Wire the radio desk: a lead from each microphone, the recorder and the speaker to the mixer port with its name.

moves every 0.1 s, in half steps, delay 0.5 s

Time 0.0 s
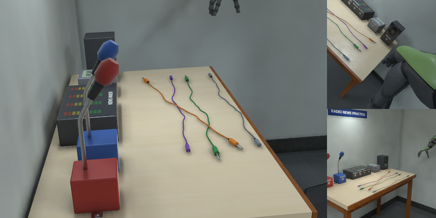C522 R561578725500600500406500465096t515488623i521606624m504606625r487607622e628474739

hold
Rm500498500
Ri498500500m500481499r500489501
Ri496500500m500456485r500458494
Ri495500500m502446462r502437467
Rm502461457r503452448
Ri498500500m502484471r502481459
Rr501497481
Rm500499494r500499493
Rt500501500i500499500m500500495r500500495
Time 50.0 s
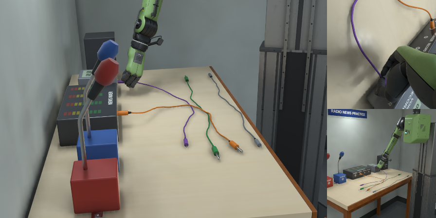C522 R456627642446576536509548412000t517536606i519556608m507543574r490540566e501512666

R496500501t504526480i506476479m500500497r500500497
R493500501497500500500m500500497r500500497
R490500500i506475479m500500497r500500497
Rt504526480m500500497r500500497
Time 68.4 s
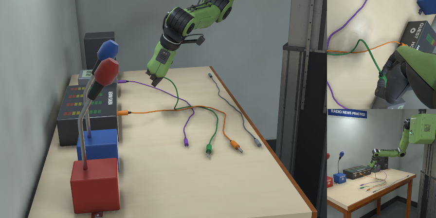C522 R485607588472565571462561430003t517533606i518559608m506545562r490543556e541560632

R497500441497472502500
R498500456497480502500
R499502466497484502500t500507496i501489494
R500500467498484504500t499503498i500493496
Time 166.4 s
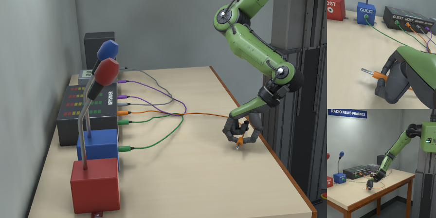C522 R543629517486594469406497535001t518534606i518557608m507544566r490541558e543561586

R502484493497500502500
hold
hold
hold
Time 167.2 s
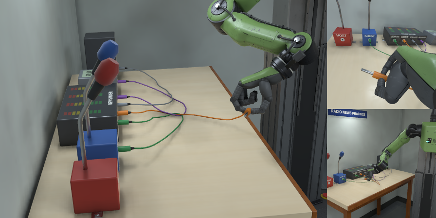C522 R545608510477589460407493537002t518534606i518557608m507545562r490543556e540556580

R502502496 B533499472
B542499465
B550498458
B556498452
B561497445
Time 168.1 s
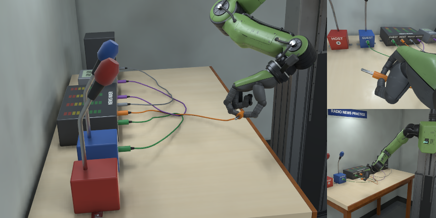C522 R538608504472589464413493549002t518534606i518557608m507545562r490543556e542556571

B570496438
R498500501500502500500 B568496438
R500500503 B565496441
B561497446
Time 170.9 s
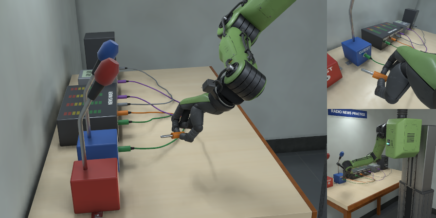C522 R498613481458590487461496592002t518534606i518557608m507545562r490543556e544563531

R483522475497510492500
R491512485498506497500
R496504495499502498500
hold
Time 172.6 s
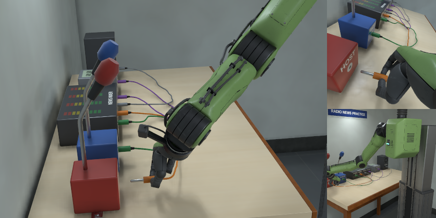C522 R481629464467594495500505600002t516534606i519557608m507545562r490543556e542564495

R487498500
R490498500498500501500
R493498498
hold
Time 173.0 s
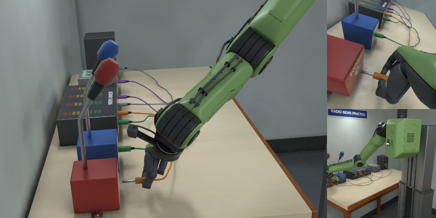C522 R478629463468594494500507600002t516534606i519557608m507545562r490543556e541562492

hold
R500500500
Rt505524485i506477482
R500500500500498503500t505525483i506476480
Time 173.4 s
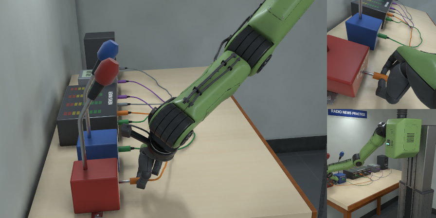C522 R475629463467594493500508600002t516534606i519557608m507545562r490543556e540561491

hold
R498500501
R492500499500500500500
R486498498
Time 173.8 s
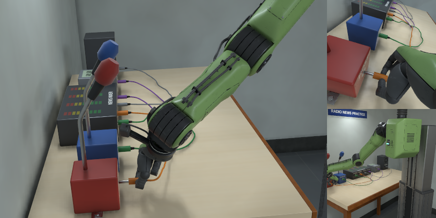C522 R475629463467594493500508600002t516534606i518557608m507545562r490543556e540560491

R483498498497504500500
R482498496497506500500
R482498496497508500500
R479498496496506501500
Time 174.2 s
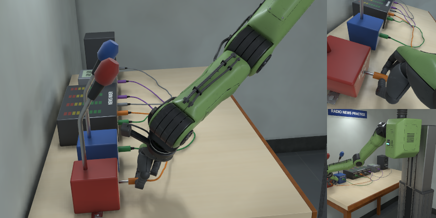C522 R474629463467594492499509600002t516535606i518557608m507545562r490543556e540561492

R478498497496504501500
R475498497
R473498498496500498500
R475498497494500499500
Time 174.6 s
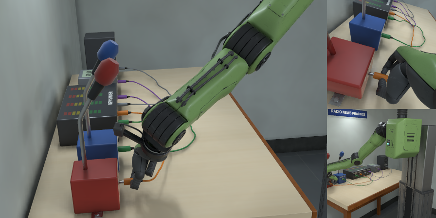C522 R472629463467594491503510599001t515535606i518557608m507545562r490543556e538558488

R479498496
hold
R480498498
hold
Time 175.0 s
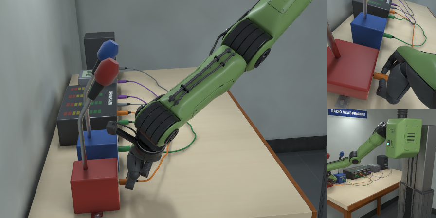C522 R469629462468594490505512599001t514536605i518558608m507545562r490543556e537555484

R483498498498498501500
R493498501501494502500
R502500503504488502500
R504500502
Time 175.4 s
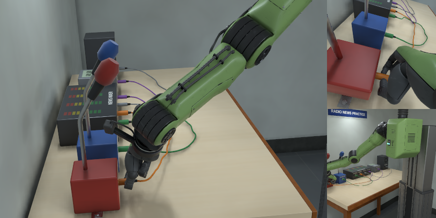C522 R468629462467594489505514599001t513536605i518558607m507545562r490543556e536554483

R501500502502496499500
hold
hold
Rt503514492i503486492
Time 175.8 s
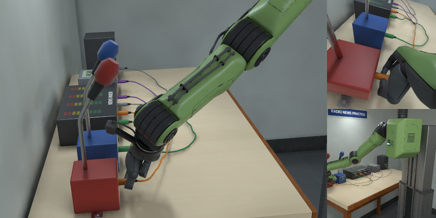C522 R469629462466593489501512599001t514536605i518558607m507545562r490543556e537557487

Rt499500500i500499500
Rt500498500i500501500
Rt500497500i500502500
Rt501496500i500503499
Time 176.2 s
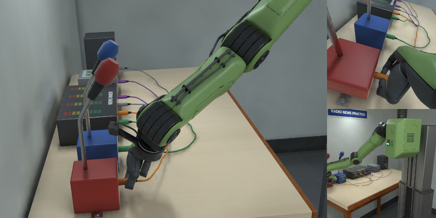C522 R469629462467594489499511599001t515536605i518558607m507545562r490543556e538557488

R501498502t501493501i499508499m500499503r500499502
R504492502501500502500t501489502i498510500m500499506r500499505
R507482502502500503500t501493500i499507500r500499505
R512468503505502504500t501497499m500500506r500499506
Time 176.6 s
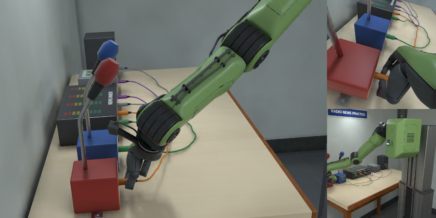C522 R469629463467594489499511599005t515533606i518560608m507545562r490543556e538557488

R518452504506502508500m500500505r500499505
R529438505507498512500t501501500m500499505r500499504
R541432507504496515500
R551440506498490520500r500500501
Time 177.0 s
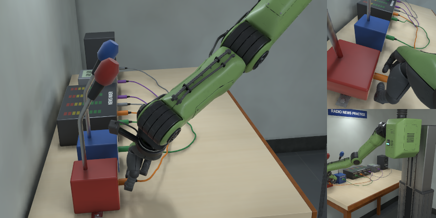C522 R470627463466593490499510599019t516523607i517570608m507544568r490542560e538558490

R558452506492484522500
R565456508486478524500
R569456510480474523500
R562462508481480518500
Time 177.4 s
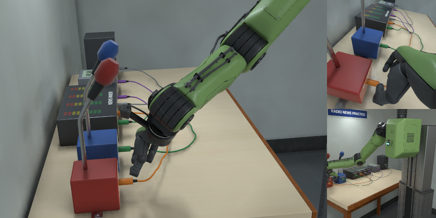C522 R475615464458591493498506600019t517523606i517570607m507543574r490540565e538561500

R549472505486488511500
R526486500
R509496498498498501500
R500500497
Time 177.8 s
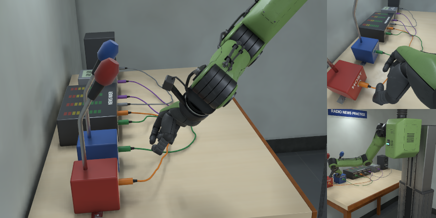C522 R488604465445581478481514597018t517523606i517570607m507543574r490540566e541563519

hold
hold
hold
hold
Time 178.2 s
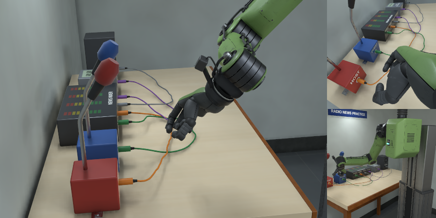C522 R494600465443576469475519595018t517523606i517570607m507543574r490540566e541562526

hold
hold
hold
hold
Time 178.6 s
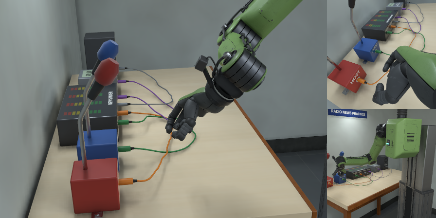C522 R494600465443576469475519595018t517523606i517570607m507543574r490540566e541562526

hold
hold
hold
hold
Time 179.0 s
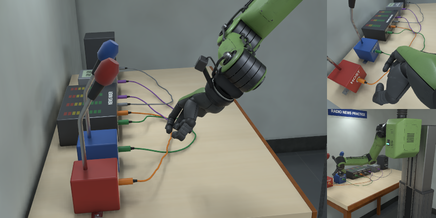C522 R494600465443576469475519595018t517523606i517570607m507543574r490540566e541562526

hold
hold
hold
hold
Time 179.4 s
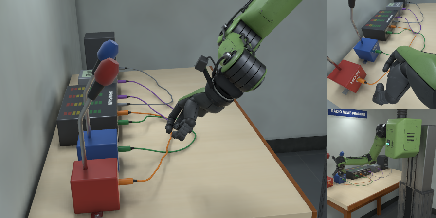C522 R494600465443576469475519595018t517523606i517570607m507543574r490540566e541562526

done
